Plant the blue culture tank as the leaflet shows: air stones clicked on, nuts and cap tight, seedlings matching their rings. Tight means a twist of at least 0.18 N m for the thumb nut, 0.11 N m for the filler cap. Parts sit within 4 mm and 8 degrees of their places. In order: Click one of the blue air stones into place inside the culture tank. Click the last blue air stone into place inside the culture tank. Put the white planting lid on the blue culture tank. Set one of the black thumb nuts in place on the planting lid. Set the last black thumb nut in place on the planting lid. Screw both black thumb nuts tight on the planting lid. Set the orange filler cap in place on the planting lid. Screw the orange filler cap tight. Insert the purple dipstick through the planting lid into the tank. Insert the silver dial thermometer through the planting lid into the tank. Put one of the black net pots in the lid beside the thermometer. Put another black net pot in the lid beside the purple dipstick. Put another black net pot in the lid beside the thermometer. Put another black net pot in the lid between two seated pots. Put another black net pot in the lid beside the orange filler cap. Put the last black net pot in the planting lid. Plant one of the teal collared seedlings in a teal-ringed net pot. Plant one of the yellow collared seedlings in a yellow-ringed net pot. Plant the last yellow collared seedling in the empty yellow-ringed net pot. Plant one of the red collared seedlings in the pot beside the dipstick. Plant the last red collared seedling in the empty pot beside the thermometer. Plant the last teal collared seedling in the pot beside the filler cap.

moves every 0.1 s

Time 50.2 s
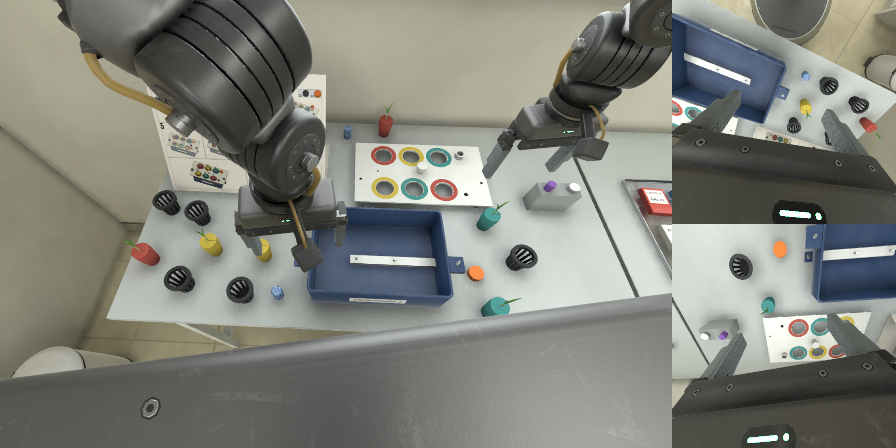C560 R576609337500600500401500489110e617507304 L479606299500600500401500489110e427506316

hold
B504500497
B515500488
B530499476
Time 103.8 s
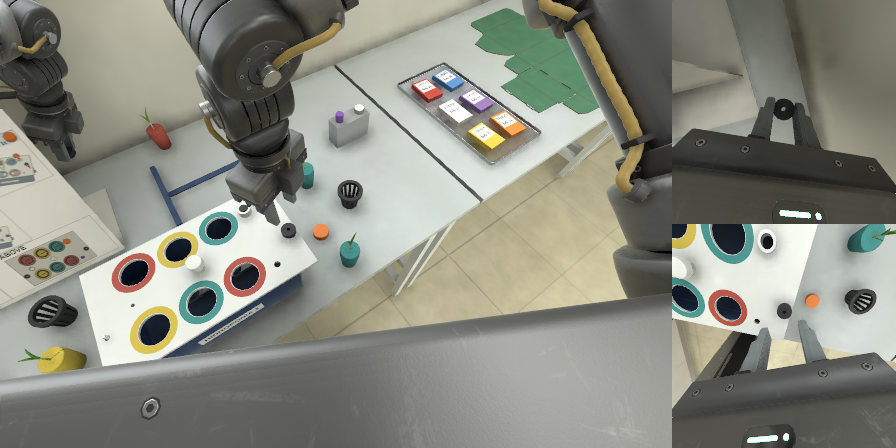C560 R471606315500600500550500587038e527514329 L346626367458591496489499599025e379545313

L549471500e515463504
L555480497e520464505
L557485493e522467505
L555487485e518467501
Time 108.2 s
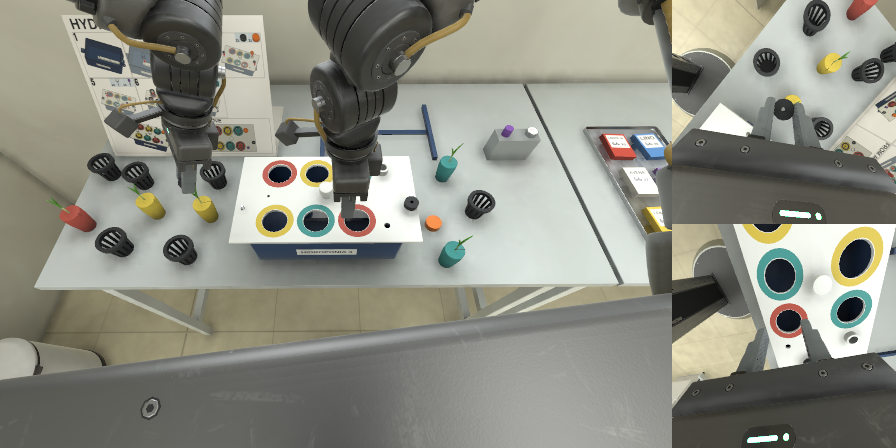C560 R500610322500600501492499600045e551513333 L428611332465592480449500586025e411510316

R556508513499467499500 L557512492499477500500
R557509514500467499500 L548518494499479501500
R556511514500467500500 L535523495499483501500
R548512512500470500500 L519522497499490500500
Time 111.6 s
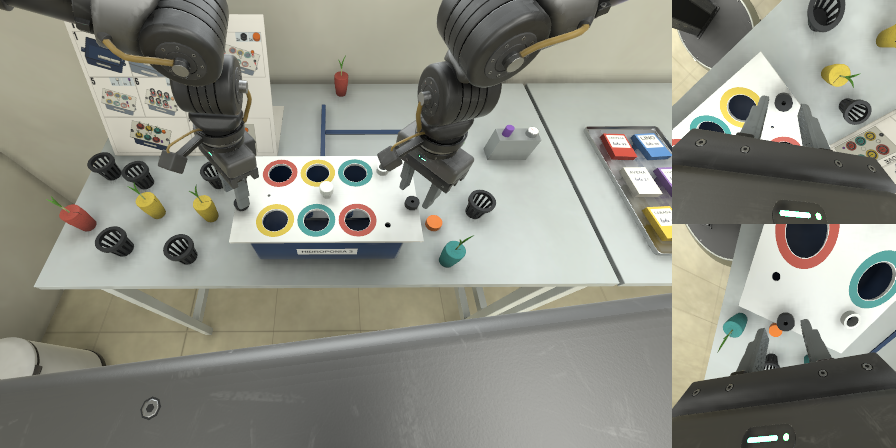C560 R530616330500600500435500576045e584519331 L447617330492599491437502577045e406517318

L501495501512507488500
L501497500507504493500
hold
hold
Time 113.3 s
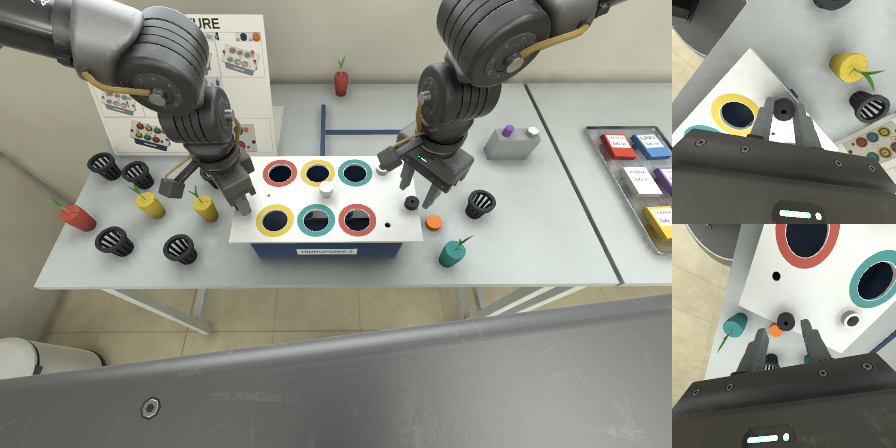C560 R530616329500600500435500576045e584519331 L447626330500600499441501580026e397524318

hold
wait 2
R500511501e498505503
R500521503
R500525503
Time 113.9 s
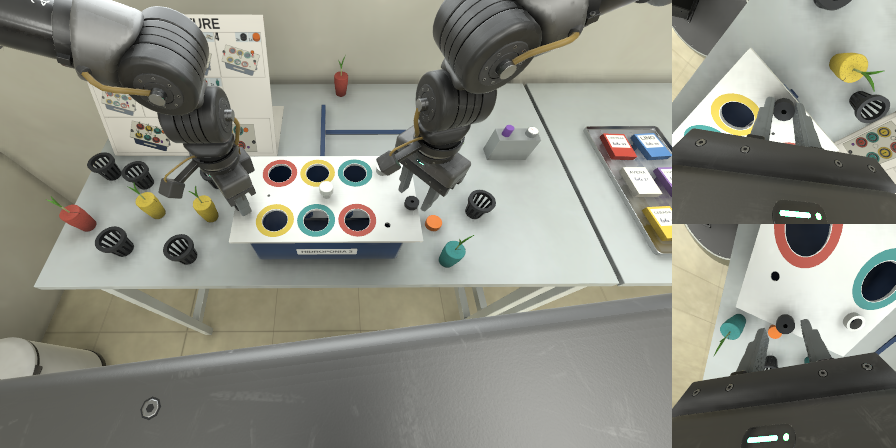C560 R530620330500600500435500576045e583521333 L447626330500600499440501580026e397524318

R500519501500500501460
R500511499500500501460
R501505500500500500460
R500501500500500500468
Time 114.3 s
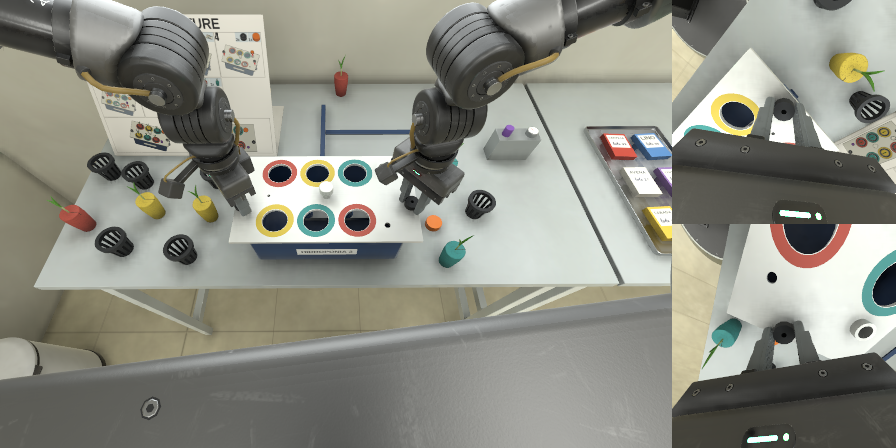C560 R530626330500600500435500576027e583526334 L447626330500600499440500580026e397524318

hold
hold
hold
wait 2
R500501500500521500500 L500500500500522500500e503496500
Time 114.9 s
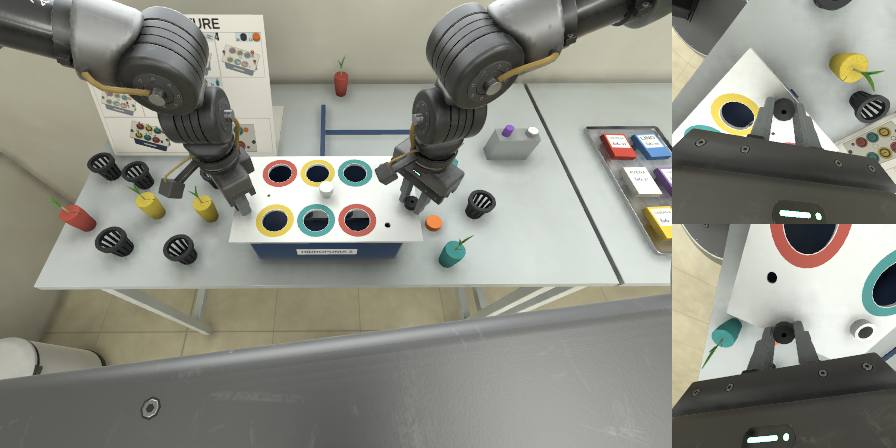C560 R530626330500600500435500576027e583526334 L447626330500600499440500580026e397524318

R500501500500542500500 L500500500500544500500
R500501500500554500500 L500500500500556499500e505491499
R500501500500556499500 L500500500500557499500
R500501500500557499500e499501501 L500500500500558499500
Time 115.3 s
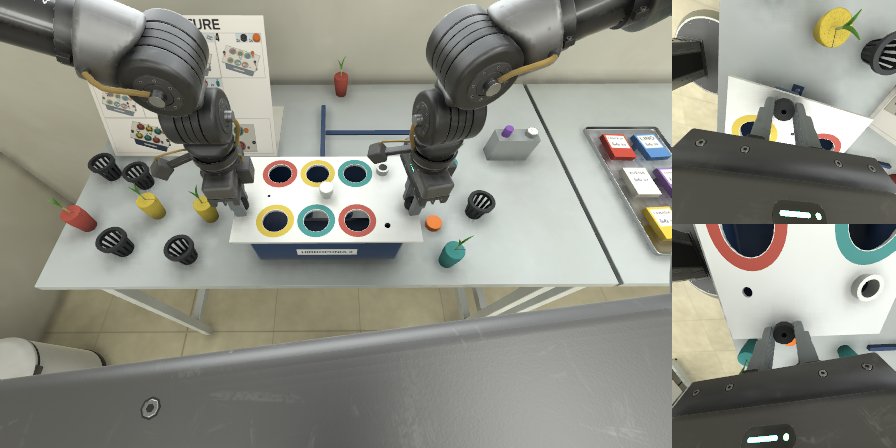C560 R530626330500600500493500600027e583527334 L447626330500600499502501600026e399521317

R500501500500556500500 L500500499500557500500
R500501500500557500500 L500500499500558500500
R500501500500557500500e500501500 L500500499500558500500e505492499
R500501500500557500500 L500500499500559500500
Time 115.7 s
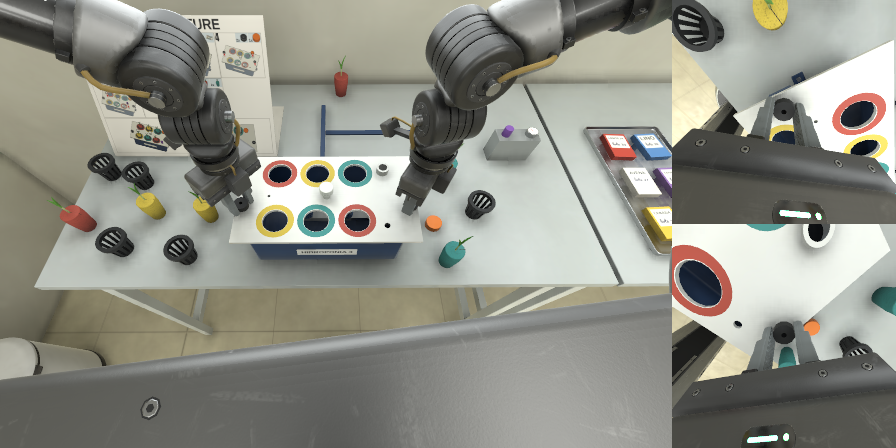C560 R530626330500600500563500578027e584528334 L447626330500600500572501570026e400519317

R500501500500557500500 L500500499500558499500e499503500
R500501500500557500500 L500500499499558499500
R500501500500557500500 L500500499499558499500
R500501500500556500500e500501500 L500500499500557500500
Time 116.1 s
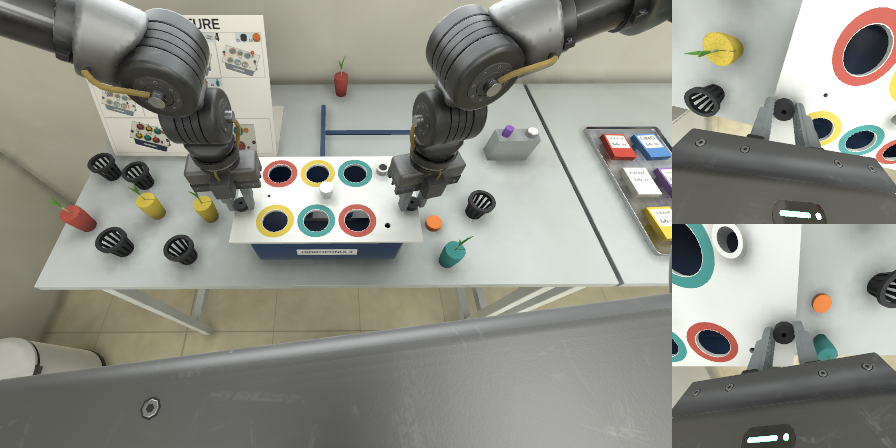C560 R530626330500600500599500513027e584529334 L447626330500600499600500498026e401519317

R500501500500556500500 L500500499500557500500e500500500
R500501500500557500500 L499500499500558500500
R500501500500557500500 L499500499499558500500
R500501500500557500500 L499500499499558500500
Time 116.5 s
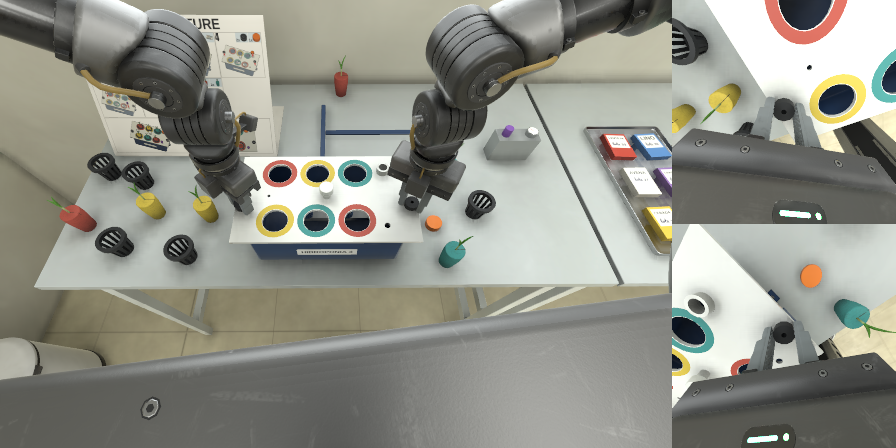C560 R530626330500600500581500442027e584529334 L447626330500600500570500429026e401518317

R500501500500557500500e499501500 L499500499499558500500
R500501500499557500500 L499500499499558500500e495507501
R500501500499557500500 L499500499499558500500
R500501500500557500500 L499500499499558499500
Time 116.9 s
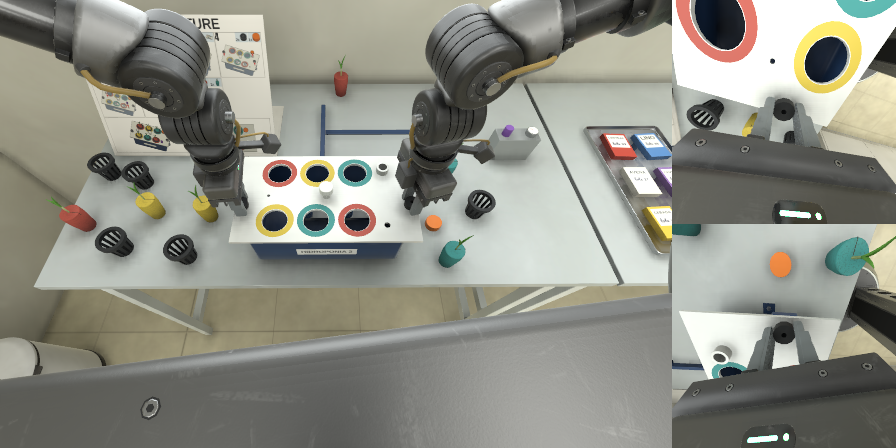C560 R530626330500600500518500402027e584529334 L447626330500600500499500400026e400519317

R500501500500556500500 L499500499499557500500
R500501500500556500500 L499500499499557500500e499501500
R500501500500557500500 L499500500499558500500
R500501500500556500500e500500500 L499500500499558500500
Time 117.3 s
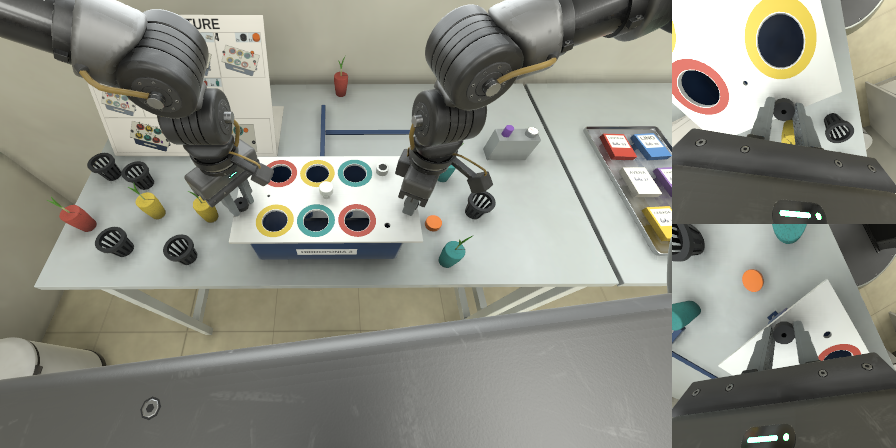C560 R530626330500600500446500416027e585531335 L447626330500600500429500429026e400519317

R500501500500554500500 L499500500500555500500
R500501500500536500500 L499500500500536500500
R500501500500516500500 L499500500500515500500
hold
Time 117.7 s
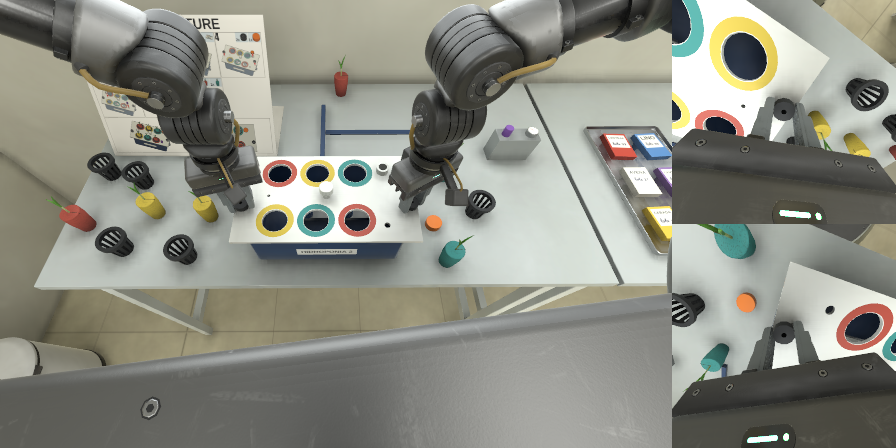C560 R530626330500600500412500452027e584531335 L447626330500600500404500473026e401517317

hold
R500501500500500500510 L499500500500500500510
R500501500500500500508 L499500500500500500509
hold
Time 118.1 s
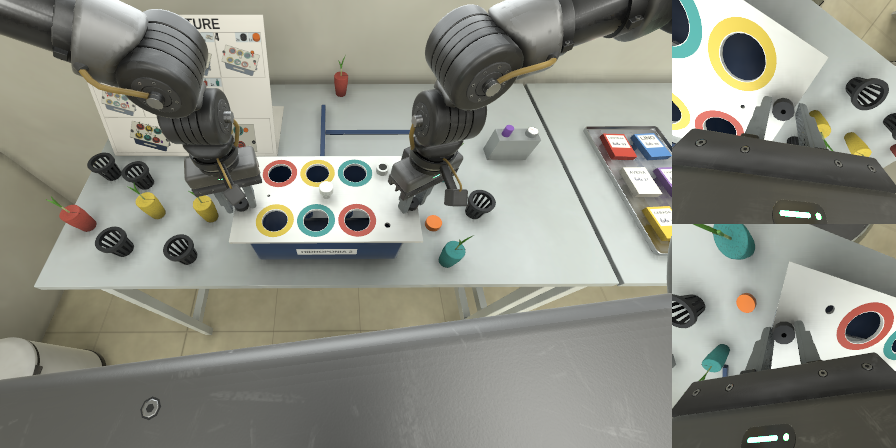C560 R530626330500600500412500452036e585531335 L447626330500600500403500474036e401518317

hold
R500499500500496500500 L501500500500496500500
R500499500500477500500 L501500500500477500500
R500500500500456500500 L500500500500456500500
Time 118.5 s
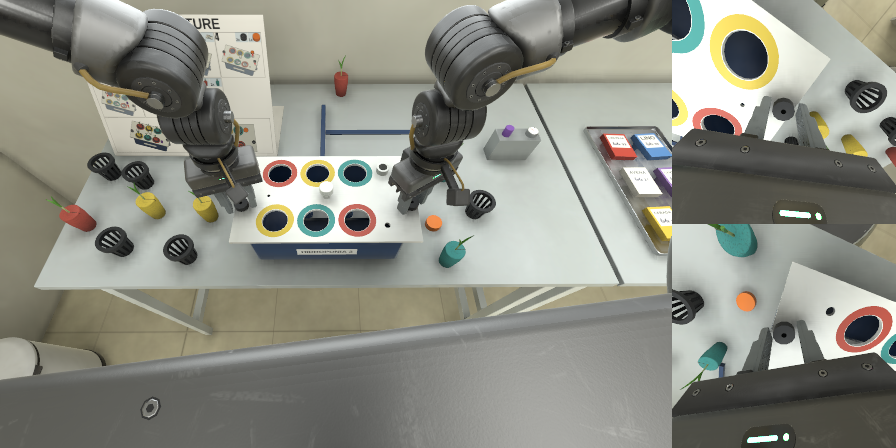C560 R530626330500600500417500443035e585531335 L447626330500600499407500464035e401518317

R500500500500443500500e500498500 L500500500500443501500
R500500500500440500500 L500500500500440501500
R500500500500439500500e499496500 L500500499500440500500
R500500500500439500500 L500500499500439500500
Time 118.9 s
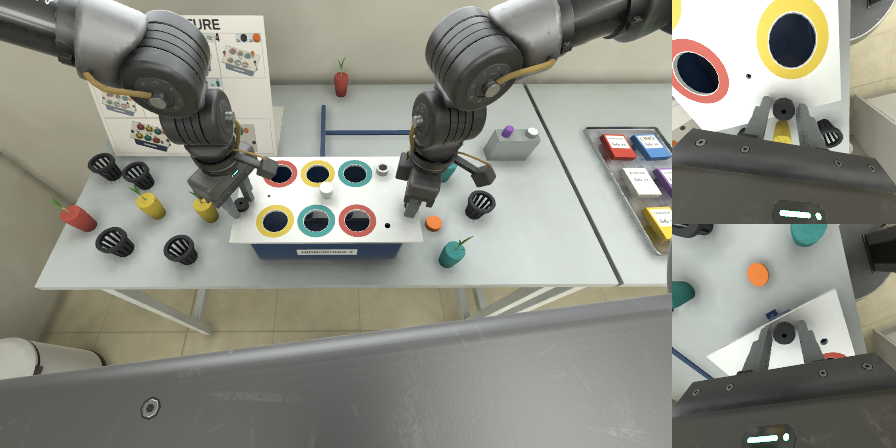C560 R530627330500600500482500402035e585531335 L447627330500600499460499408035e399522317

R500499500500439500500 L500500500500439500500e497505500
R500500500500440500500 L500500500500440501500
R500500500500439500500e499497500 L500500500500440501500
R500500500500439500500 L500500500500439501500
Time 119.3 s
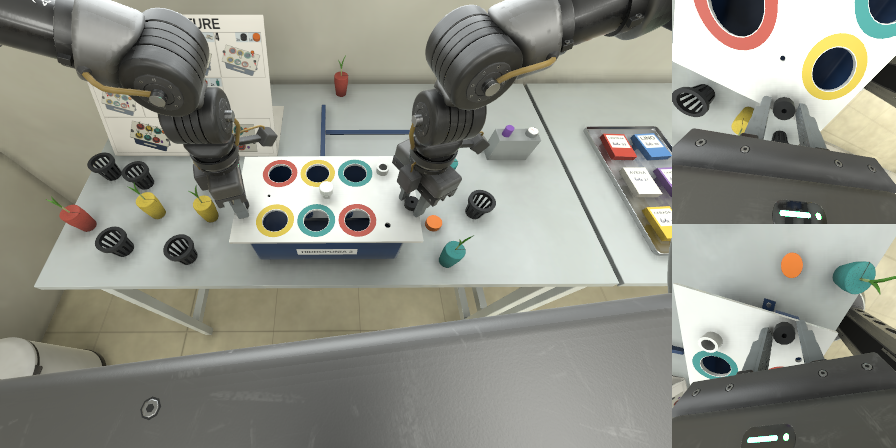C560 R530626330500600500560500420035e584530334 L447626330500600499539499408035e397524318

R500500500500439500500 L500500500501439500500
R500500499500439500500e498496499 L499500499501439500500
R500500500500439500500 L500500499501439500500
R500499500500439501500 L500500500500439501500e499505501
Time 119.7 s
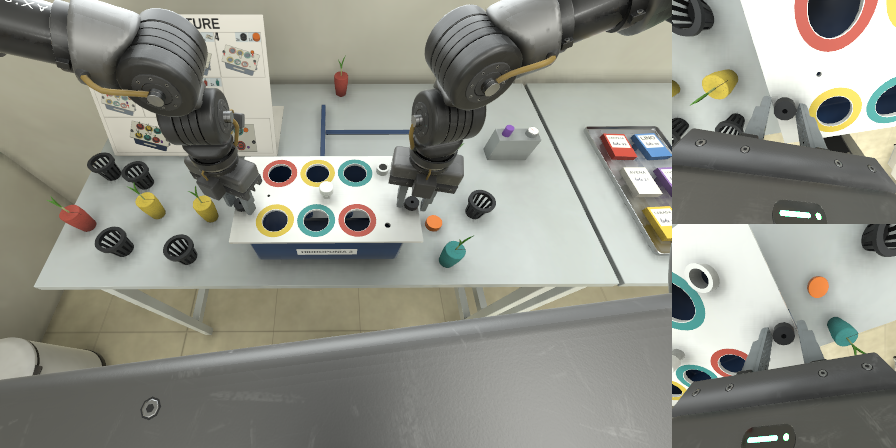C560 R530626330500600500599500489035e584528334 L447626330500600500594500466035e395527318

R500499500500439501500 L500500500500439501500
R500500500500438500500 L501500500500439500500
R500501499500439500500e498497500 L501500500500439500500e497507501
R499500500500439500500 L499500500500440500500
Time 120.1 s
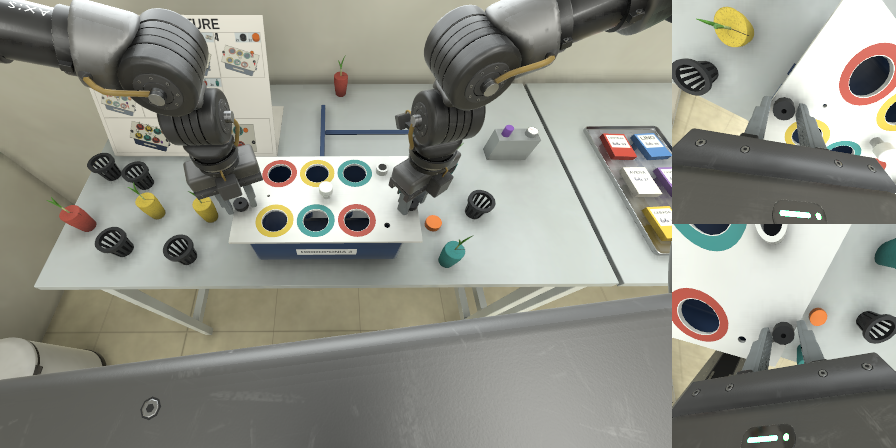C560 R530626330500600500575500566035e583528334 L447626330500600500589500546035e394529318

R500499500500439500500 L500500500500440500500
R500500500500439501500 L500500499500439500500e498505500
R500500500500439501500 L500500500500439501500
R501500500500439500500e499497500 L500499500500440501500
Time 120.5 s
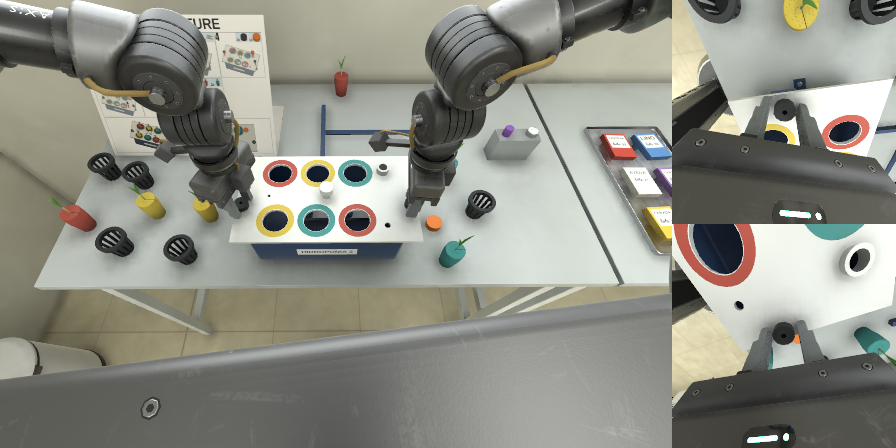C560 R530626330500600500503500600035e583528334 L447626330500600500528500596035e393531318

R500499500500439500500 L500500500500439500500
R499500499500440500500e498495499 L500500500500439500500e501498501
R499500499500439500500 L500501500500439500500e504495500
R501500500500439500500 L500499500500440501500
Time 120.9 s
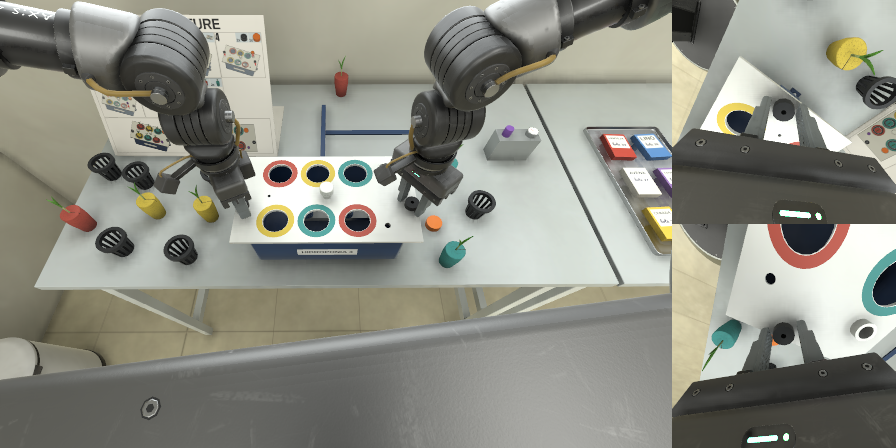C560 R530626330500600500429500570035e582526334 L447627330500600500448500586035e394532318

R501500500500439500500 L500500499500440500500
R500500500500443500465 L500500500500443500465e498505500
R499500500500463500500 L500500500500463500500
hold
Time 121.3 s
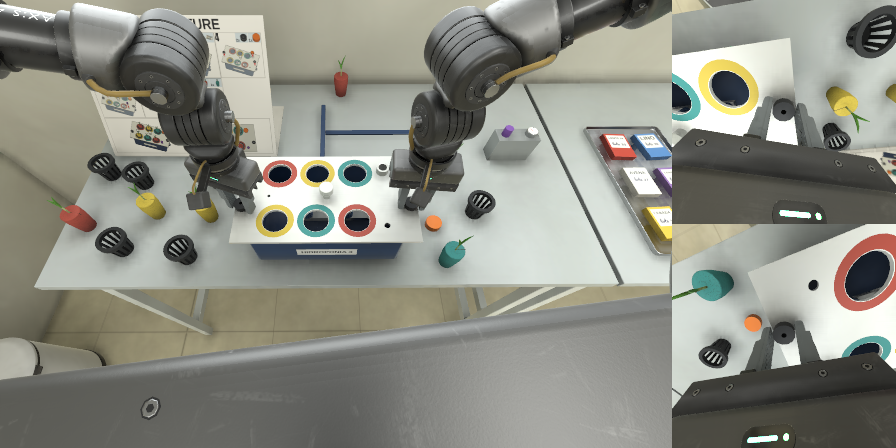C560 R530626330500600500400500507027e582526334 L447627330500600499405500531026e393533318

hold
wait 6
L499499499
hold
hold
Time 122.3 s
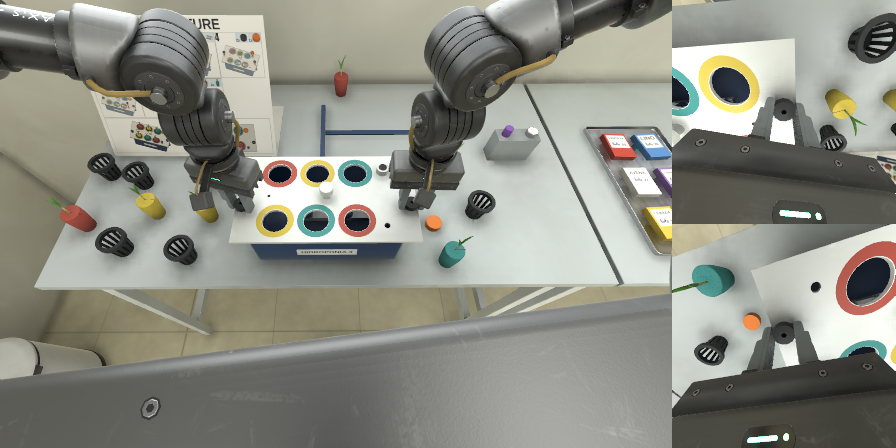C560 R530626330500600500400500505026e582526334 L447627330500600500405500530026e393533318

R500500500500523500500e500500500 L499499499500522500500
R500500500500546500500 L499499499500545500500
R500500500500559500500e501500500 L499499499500559500500
R500500500500560500500 L499499499500561500500
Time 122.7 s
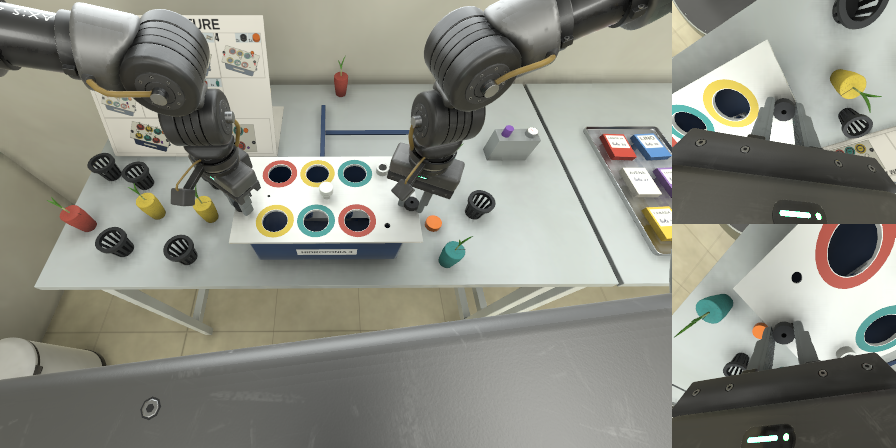C560 R530626330500600500414500551026e582526334 L447627330500600500428500570026e393532318

R500500500500560500500 L499499499499561500500e502492499
R500500500500561500500 L499499499499560500500
R500500500500561500500e501501500 L500499499499561500500
R500500500500560500500 L500499499499560500500
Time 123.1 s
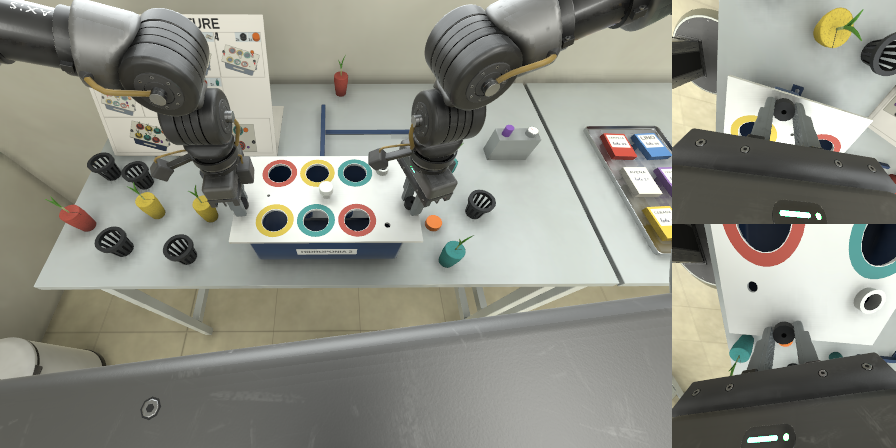C560 R530626330500600500478500598026e583527334 L447626330500600500502500600026e394529318

R500500500500560500500 L500499499499560499500e503491499
R500500500500560500500 L499499499499560500500
R500500500500561500500 L499499499499560500500
R500500500500560500500e500501500 L499499499499560500500
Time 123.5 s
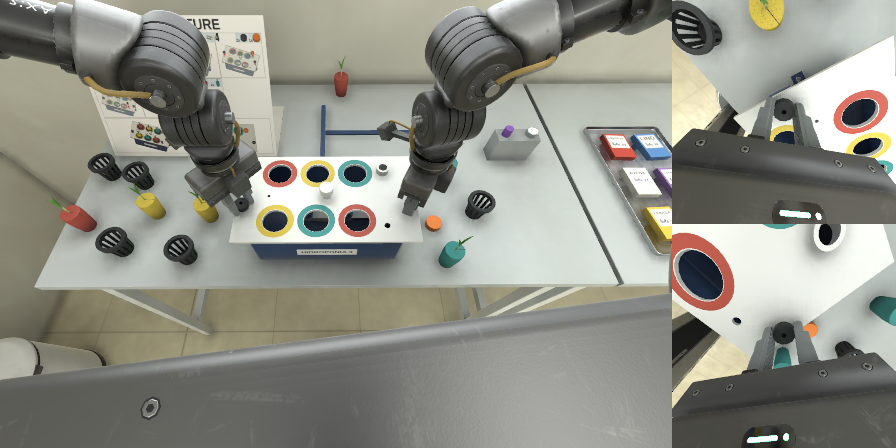C560 R530626330500600500556500583026e583528334 L447627330500600500574500567026e395527318

R500500500500561500500 L499499499499560500500
R500500500500560500500 L499499499499560500500e505491499
R500500500500560500500 L499499499499559500500
R500500500500560500500e500501500 L499499499499560500500
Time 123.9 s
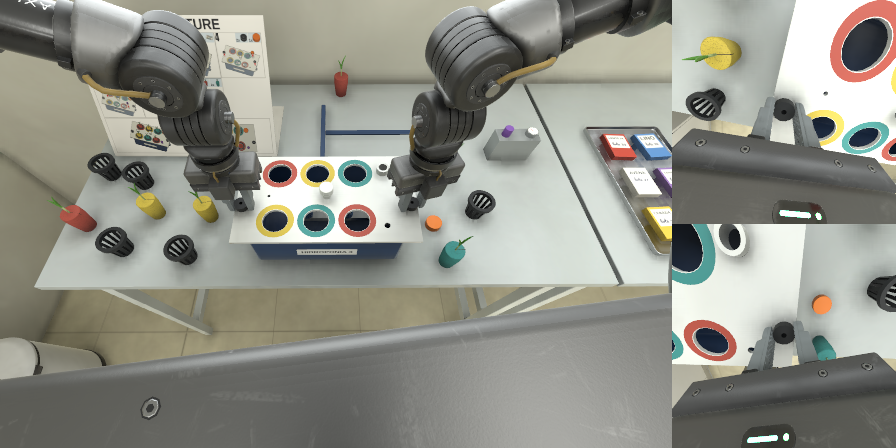C560 R530626330500600500599500516026e584529334 L447627330500600500600500493025e397524318

R500500500500561500500 L499499499499561500500
R500500500500560500500 L499499499500560500500
R500500500500561500500e500501500 L499499499500560500500e507491499
R500500500500561500500 L499499499500560500500
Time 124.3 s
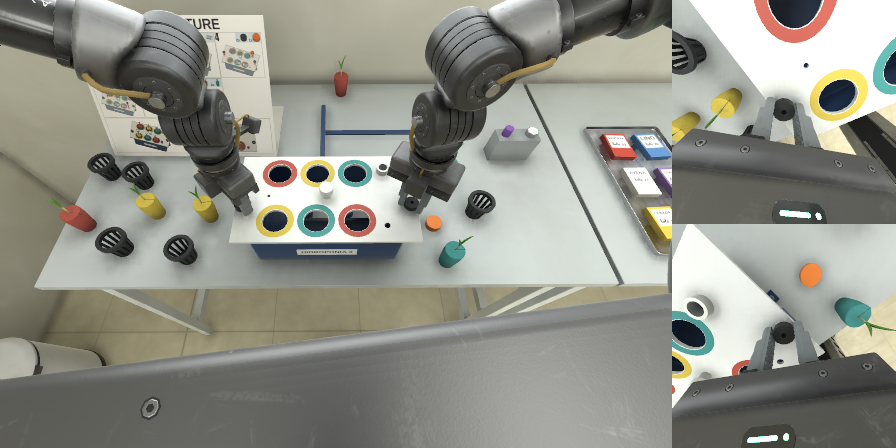C560 R530626330500600500579500439026e584529334 L447627330500600500564500423025e398522317

R500500500500561500500 L499499499500560500500
R500500500500560500500 L499499499500560500500
R500500500500561500500e501501500 L499499499500560500500e506491498
R500500500500562500500 L499499499499561500500
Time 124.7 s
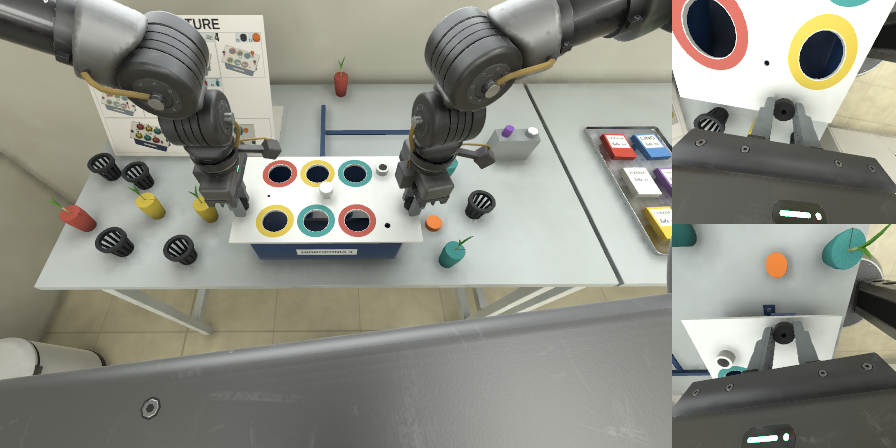C560 R530626330500600500509500400026e584530334 L447627330500600500487500401025e400519317

R500500500500561500500 L499499499499560500500e499501500
R500500500500561500500 L499499499499560500500
R500500500500560500500 L499499499499560500500
R500500500500556500500e501500500 L499499499500556500500
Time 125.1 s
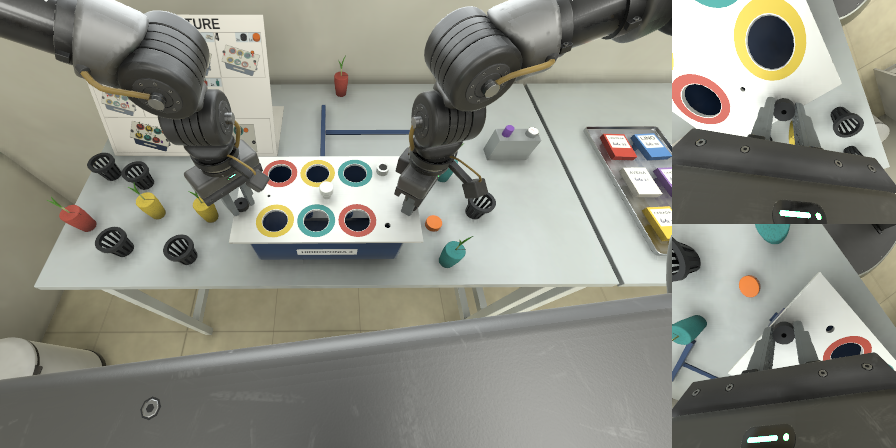C560 R530626330500600500433500425026e585531335 L447627330500600500420500441025e401519317

R500500500500538500500 L499499499500538500500
R500500500500517500500 L499499499499517500500
R500500500500504500500
hold
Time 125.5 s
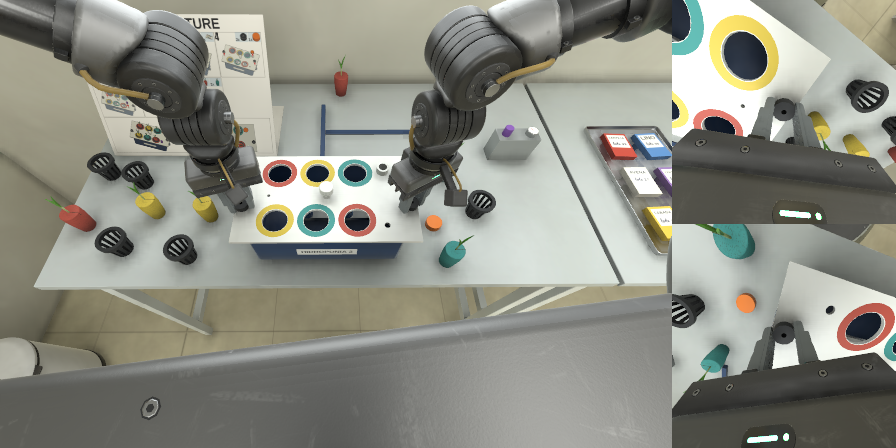C560 R530626330500600500412500452026e584531335 L447627330500600500404500471025e401518317

hold
R500500500500500500510 L499499499500499501510
R500500500500500500508
hold
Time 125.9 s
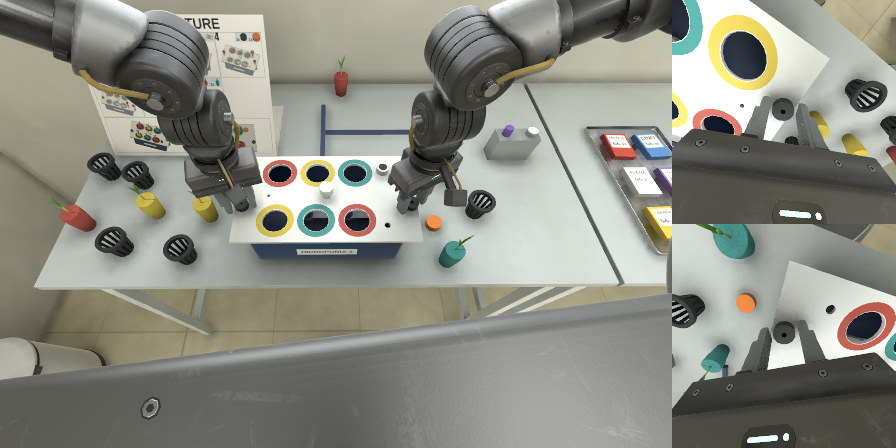C560 R530626330500600500412500452036e584531335 L447626330500600500404500471035e401517317

hold
R500500500500488500500 L500500500500488500500
R500500500500466500500 L500500500500466500500
R500500500500448500500 L500500500500448500500
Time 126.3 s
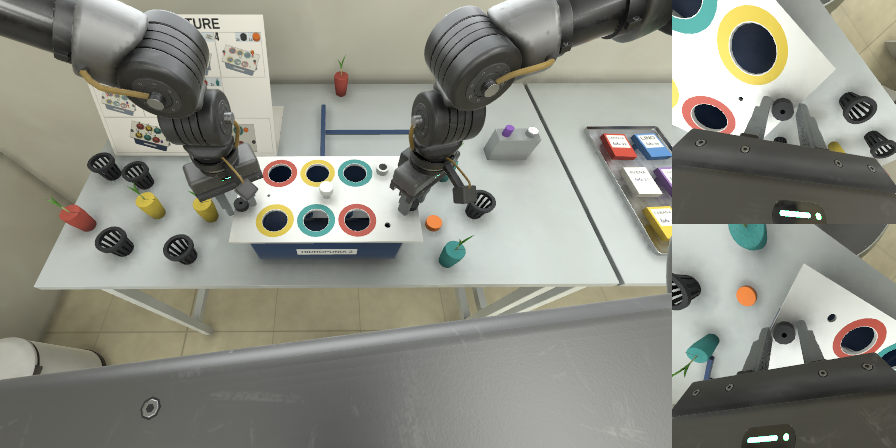C560 R530626330500600500429500430034e584531335 L447626330500600500416499445035e401518317

R500500499500440500500e499497500 L500500500500441500500e495506501
R500500499500440500500 L500500500500441500500
R500499500500439500500 L500500500500440500500
R500499500500439500500e498496499 L500500500500440500500
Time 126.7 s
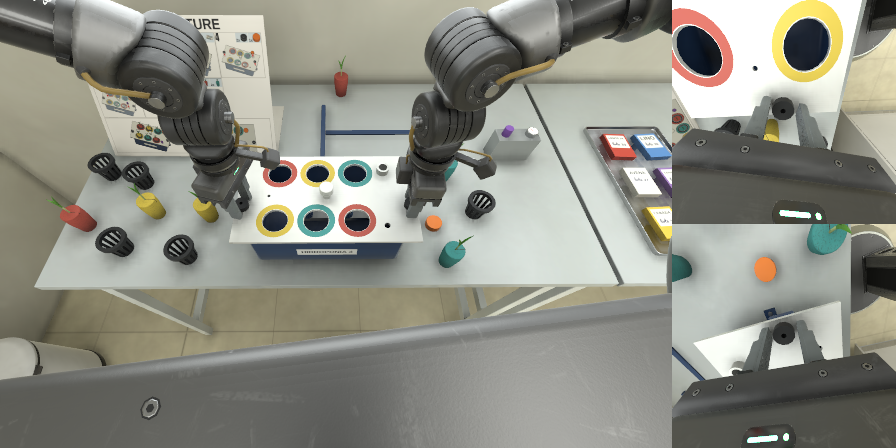C560 R530627330500600500503500400034e584531335 L447627330500600499482499402035e399521317

R500500500500440500500 L500500500500440500500e497505500
R500500500500440500500 L500500500500440500500
R500500500500439500500 L500499499500439501500
R500500500500439500500 L500500500500440501500
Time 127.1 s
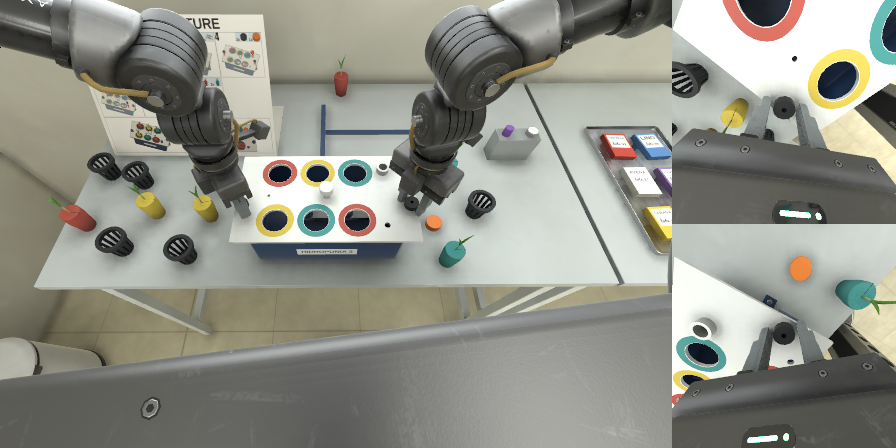C560 R530626330500600500575500434034e584529334 L447626330500600499559499419035e397524317

R500500500500439500500e499497500 L501500500501440501500
R500500500500439500500 L500500500501440500500
R500499500500439500500 L500500499500439500500e497504500
R500499499500439500500 L499500500500440500500
